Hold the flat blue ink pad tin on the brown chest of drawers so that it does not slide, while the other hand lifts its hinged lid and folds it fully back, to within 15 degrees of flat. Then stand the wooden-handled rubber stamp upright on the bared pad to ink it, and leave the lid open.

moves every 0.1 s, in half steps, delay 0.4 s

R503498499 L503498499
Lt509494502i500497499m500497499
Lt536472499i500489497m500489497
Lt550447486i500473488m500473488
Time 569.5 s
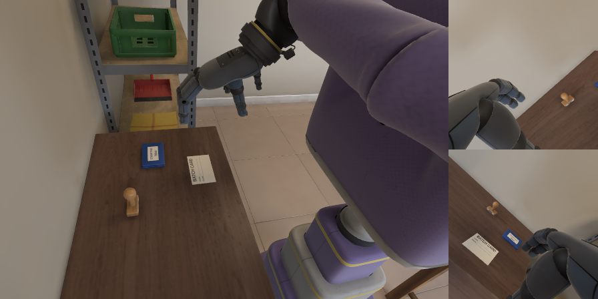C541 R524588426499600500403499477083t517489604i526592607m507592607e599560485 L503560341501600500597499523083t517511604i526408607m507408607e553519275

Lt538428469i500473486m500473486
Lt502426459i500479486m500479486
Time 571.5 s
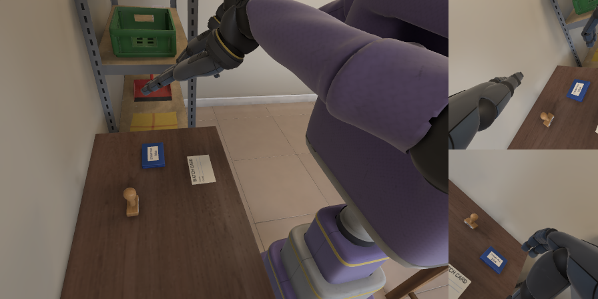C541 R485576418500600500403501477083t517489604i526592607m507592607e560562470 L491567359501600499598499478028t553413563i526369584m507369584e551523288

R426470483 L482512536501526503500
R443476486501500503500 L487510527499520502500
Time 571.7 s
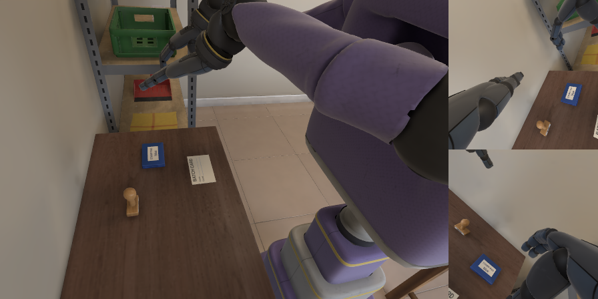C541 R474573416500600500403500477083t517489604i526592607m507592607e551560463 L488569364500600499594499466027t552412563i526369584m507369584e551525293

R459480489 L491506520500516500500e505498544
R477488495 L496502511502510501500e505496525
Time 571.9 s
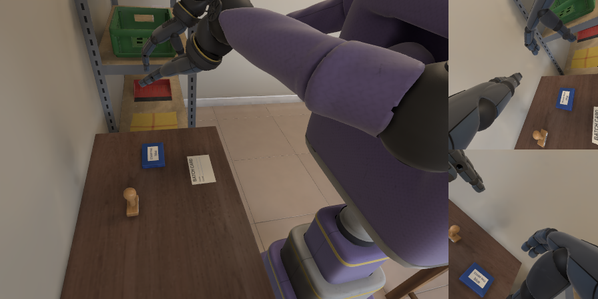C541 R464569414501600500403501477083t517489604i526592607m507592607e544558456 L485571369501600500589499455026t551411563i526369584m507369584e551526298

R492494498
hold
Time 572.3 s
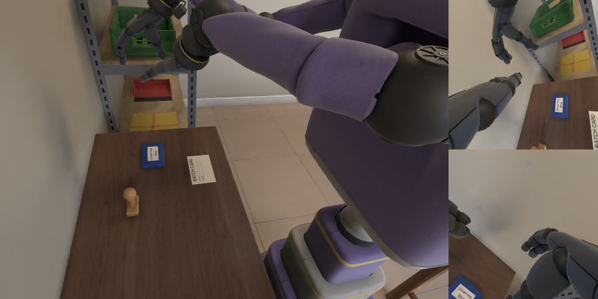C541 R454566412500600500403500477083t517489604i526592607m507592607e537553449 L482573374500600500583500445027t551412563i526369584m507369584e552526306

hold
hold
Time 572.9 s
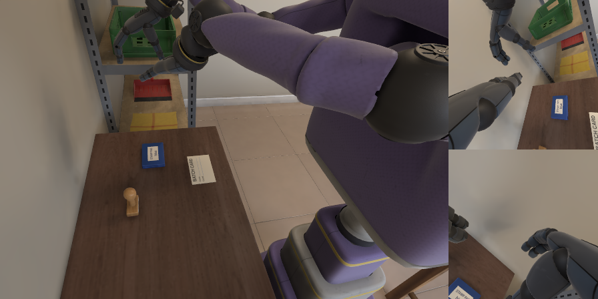C541 R454566412500600500403500477083t517489604i526592607m507592607e537554449 L482573374500600501583500445027t551412563i526369584m507369584e552526306

hold
hold
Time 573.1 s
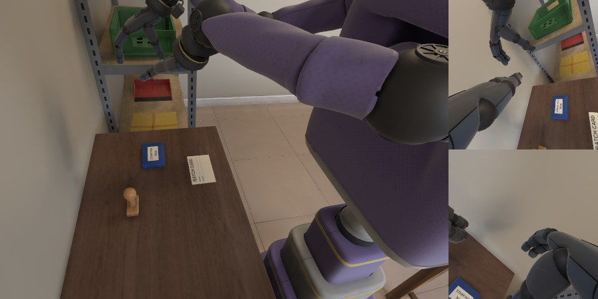C541 R454566411500600500403500477083t517489604i526592607m507592607e537553449 L482573374500600501583500445027t551412563i526369584m507369584e552526305

R504500499 L504500499
R503506497e497510495 L504506499e500506506
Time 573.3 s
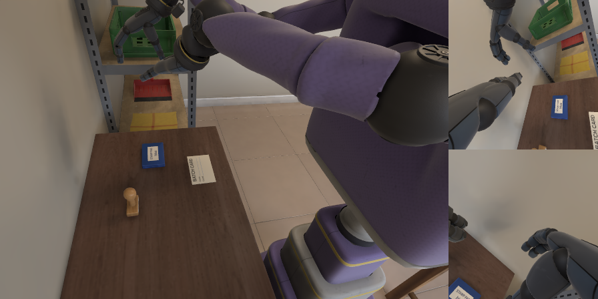C541 R455565411500600500403500477083t517489604i526592607m507592607e537553449 L482573374500600501583500445027t551412563i526369584m507369584e552526305

R503516497e495522494 L503516497e499514504
R503526497e495532494 L503524497e497524501
R503532499e495538494 L503532497e496532501
R503538499e497544495 L505540497e497538501
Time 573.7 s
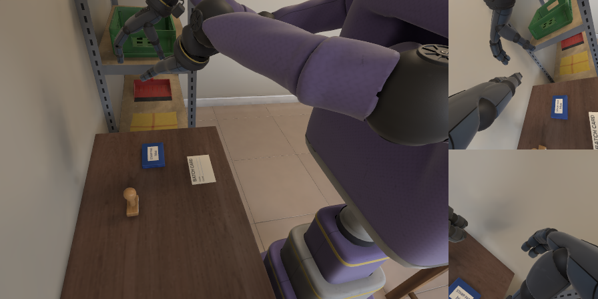C541 R455566412500600500403500477083t517489604i526592607m507592607e537554449 L482573374500600501583500445027t551412563i526369584m507369584e552527305

R503546497e499546496 L505548497e497542503
R503540497e497540497 L504540499e497538503
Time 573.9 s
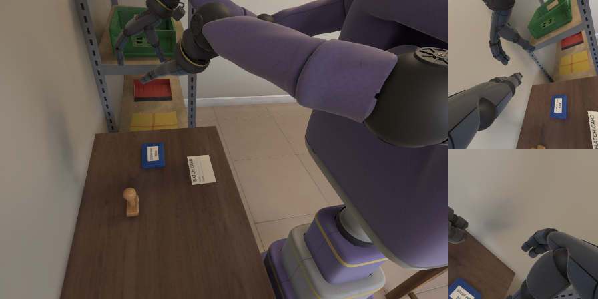C541 R455569411500600500403500477083t517489604i526592607m507592607e537558449 L482576374500600500583500445027t551412563i526369584m507369584e552529305

R503534499e494538498 L504534499e495536503
R504532499e494540498 L503532497e496538501
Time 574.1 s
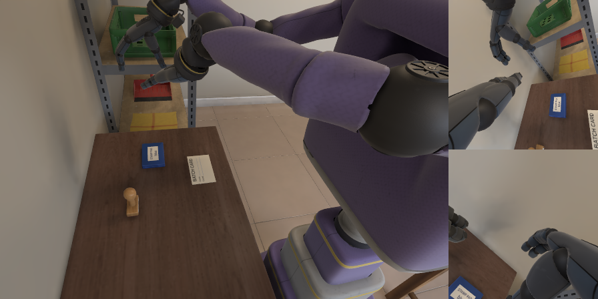C541 R454573411500600500403500477083t517489604i526592607m507592607e537563448 L482580374500600501583500445027t551412563i526369584m507369584e551533304

R504536499e494542498 L503536497e494540500
R503538499e494542498 L503536497500500500500e494538500
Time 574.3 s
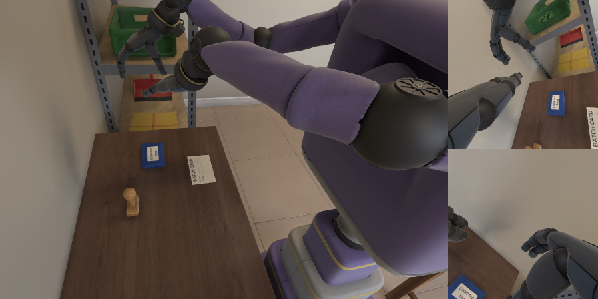C541 R454578411500600500403500477083t517489604i526592607m507592607e537567448 L482586374500600500583500445027t551412563i526369584m507369584e551537304

R503536499e492542498 L505538497e494540498
R503536499e493542496 L503538497e494540498
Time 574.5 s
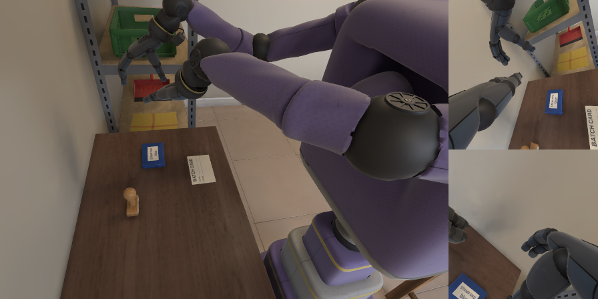C541 R454582411500600500403500477083t517489604i526592607m507592607e537572449 L482590374500600501583500445027t551412563i526369584m507369584e550541303

R503536499e494542498 L503538497e494540498
R503536497501500498500e492542498 L503534499e492538498
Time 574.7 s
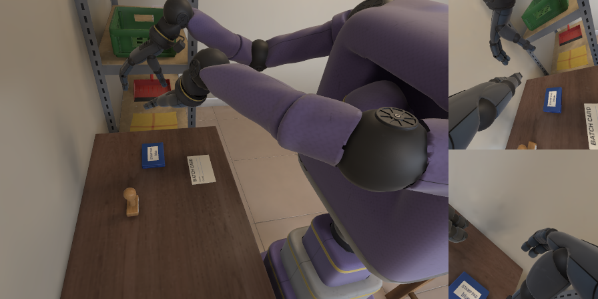C541 R455587411500600500403500477083t517489604i526592607m507592607e536577449 L482594374500600501583500445027t551412563i526369584m507369584e550545303

R503538499e492544498 L504538499e492542498
R503540499e494546498 L503538497e492542498
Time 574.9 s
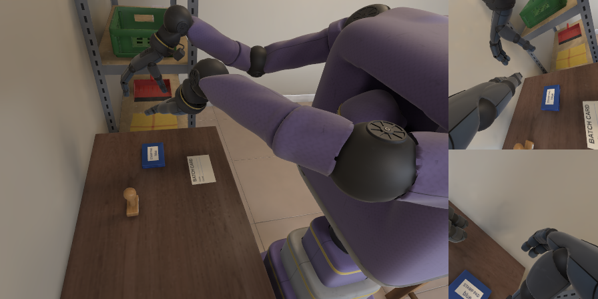C541 R454591411500600500403500477083t517489604i526592607m507592607e536581449 L482598374500600500583500444027t551412563i526369584m507369584e549549302

R503536499e496544501 L503536497e492540498
R505534497e494542500 L504536499e490538497
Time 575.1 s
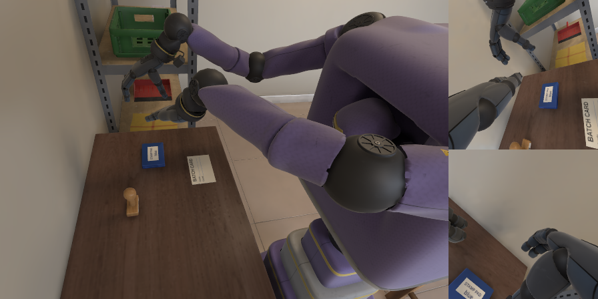C541 R454596411500600500403500477083t517489604i526592607m507592607e536586449 L482603374500600500583500445027t551412563i526369584m507369584e548553302

R503538497e494546500 L504538499e490540497
R503540499e494548500 L503540499e490542497
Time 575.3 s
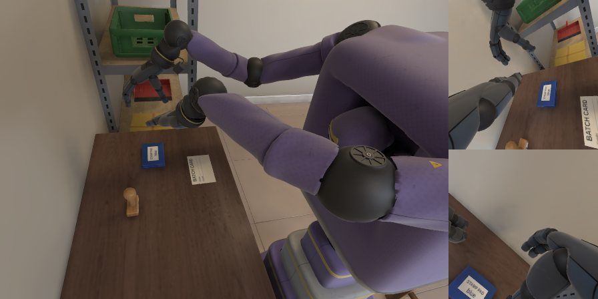C541 R454599411501600500403501477083t517489604i526592607m507592607e535589449 L482606374500600500583500445027t551412563i526369584m507369584e547556301

R503542499e494548500 L503542497e489544494
R503540499e494548500 L503540497e489544494
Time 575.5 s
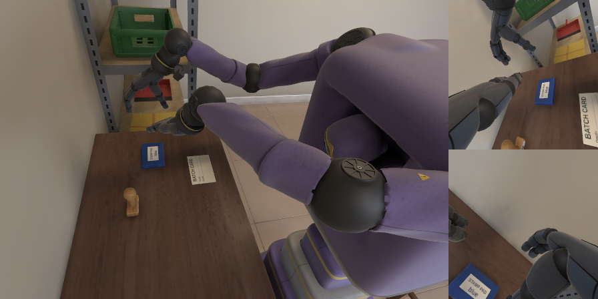C541 R454605411500600500403501477083t517489604i526592607m507592607e535596449 L482612374500600500583500445027t551412563i526369584m507369584e546562300

R503538499e494546500 L503538497e489542494
R503538499e494546500 L504538499e489542496
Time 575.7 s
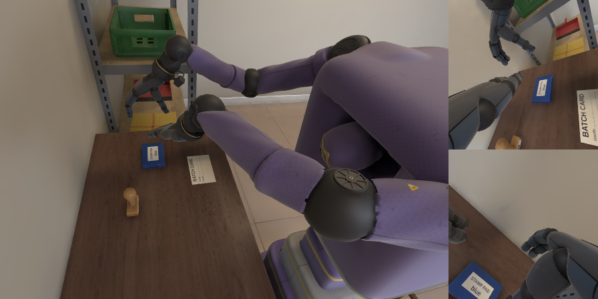C541 R454608411500600500403500477083t517489604i526592607m507592607e534598449 L482615374500600500583500445027t551412563i526369584m507369584e545564300

R503534499e493544502 L504536499e489540496
R504534499e493544502 L504536499e489540496
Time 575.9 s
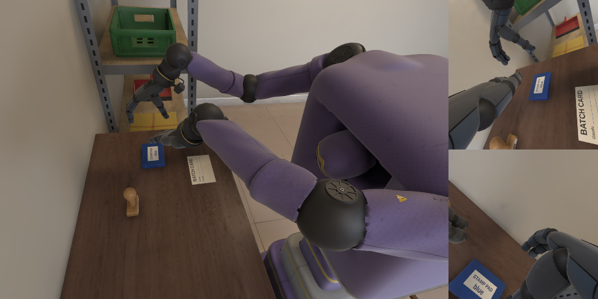C541 R454614411501600500403501477083t517489604i526592607m507592607e534606450 L482621374501600500583500445027t551412563i526369584m507369584e544571298

R503534499e494544500 L503536497e487538496
R503538499e494546500 L503536497e487538494
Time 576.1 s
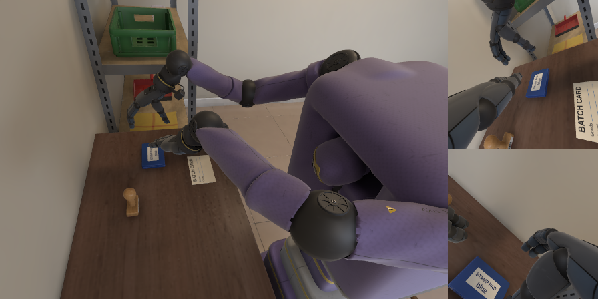C541 R454619411501600500403501477083t517489604i526592607m507592607e533611450 L482626374500600500583500445027t551412563i526369584m507369584e542575297

R503536499e493546502 L503536499e487540496
R504534499e491544501 L503534499e487538496
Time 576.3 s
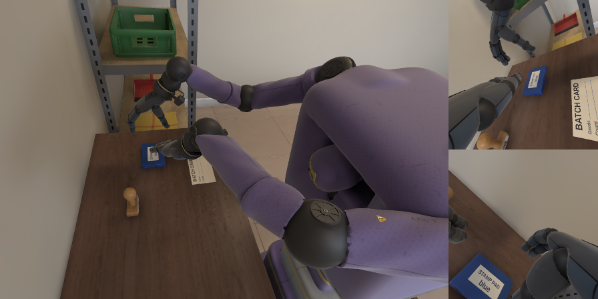C541 R454623411500600500403500477083t517489604i526592607m507592607e533616451 L482630374500600500583500445027t551412563i526369584m507369584e541579297

R504526499e489542501 L504528499e485534493
R504520499e489536501 L505520497e487528494
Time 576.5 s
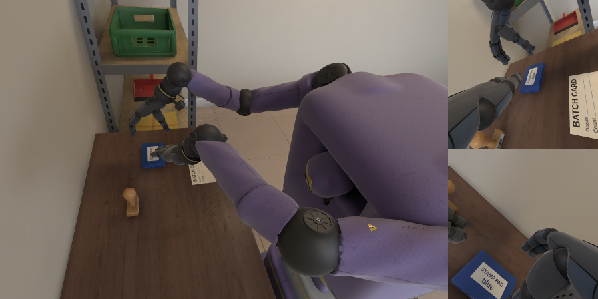C541 R454627411500600500403500477083t517489604i526592607m507592607e532621451 L482634374500600500583500445027t551412563i526369584m507369584e540583296

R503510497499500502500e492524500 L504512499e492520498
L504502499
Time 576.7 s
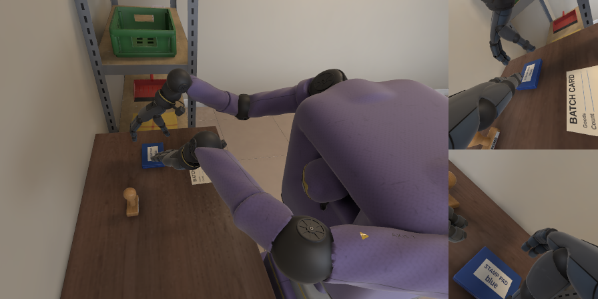C541 R454631411500600501403501477083t517489604i526592607m507592607e531626451 L482638374500600500583500444027t551412563i526369584m507369584e538587295

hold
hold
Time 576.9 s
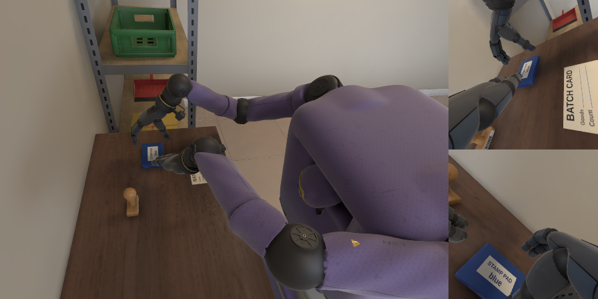C541 R455634411500600501403501477083t517489604i526592607m507592607e530630452 L482642374500600500583500445027t551412563i526369584m507369584e537590294

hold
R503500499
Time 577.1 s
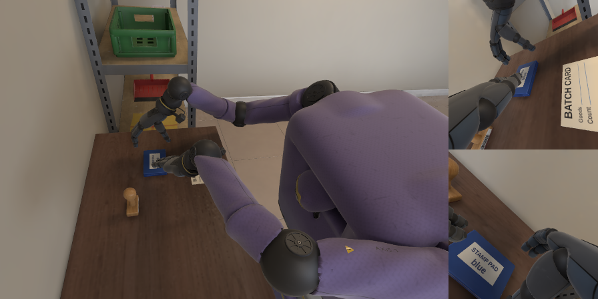C541 R455635411500600500403500477083t517489604i526592607m507592607e530631452 L482643374500600500583500445027t551412563i526369584m507369584e536590293

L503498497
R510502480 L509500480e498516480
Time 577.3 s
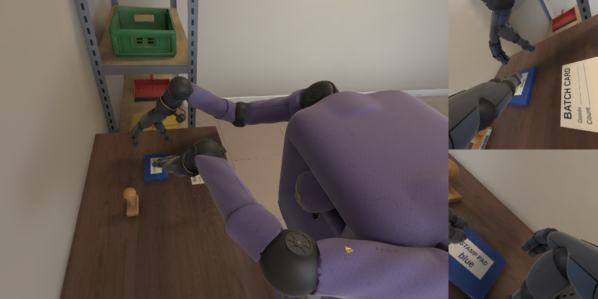C541 R455635411499600500403499477083t517489604i526592607m507592607e530631452 L482642374500600500583500445027t551412563i526369584m507369584e536590293

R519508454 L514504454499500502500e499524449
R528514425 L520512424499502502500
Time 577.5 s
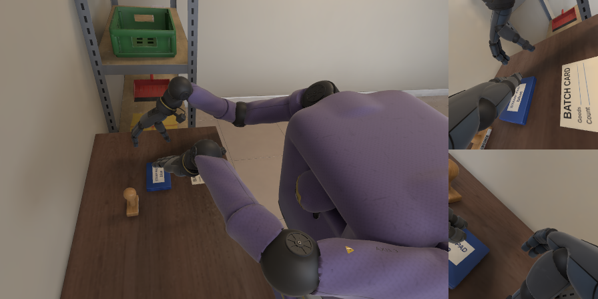C541 R455635411500600500403500477083t517489604i526592607m507592607e530631452 L482643374500600500583500445027t551412563i526369584m507369584e536590293

R535514408500502500500 L526514405
R532512420 L526512418
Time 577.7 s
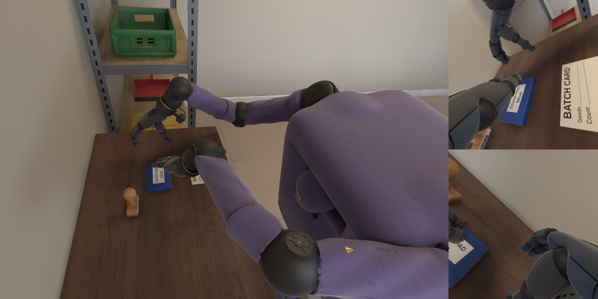C541 R455635411500600500403500477083t517489604i526592607m507592607e530632451 L483643373500600500583500444027t551412563i526369584m507369584e536591292

R523508446 L519508447
R512504476 L510504476
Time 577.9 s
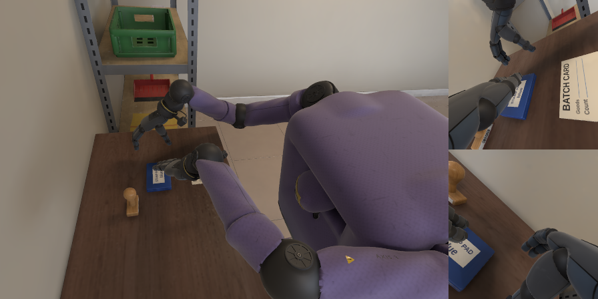C541 R457637405500600500403500477083t517489604i526592607m507592607e529634448 L484644367500600500583500444027t551412563i526369584m507369584e536593283

R505500491 L505500491500502500500
R503498499
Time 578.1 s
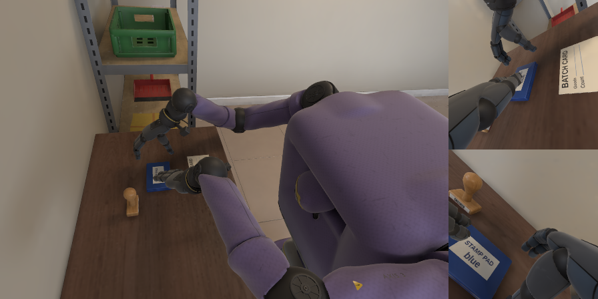C541 R461639395500600500402500478083t517489604i526592607m507592607e529636443 L487646357499600500583500444027t551412563i526369584m507369584e538593273

hold
hold
